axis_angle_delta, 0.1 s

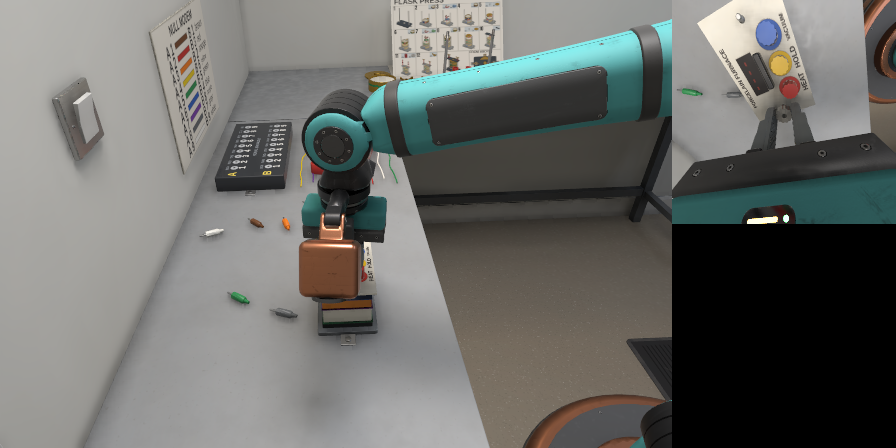R 616 61 916, 0 0 -100, -98 -20 0, 21. Base. Camera 422 576 1372, 31 -77 -56, -94 -35 -4

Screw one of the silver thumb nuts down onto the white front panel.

position: 0.1 -0.1 -0.4; gripper: 1.5
base: 0.0 0.0 0.0
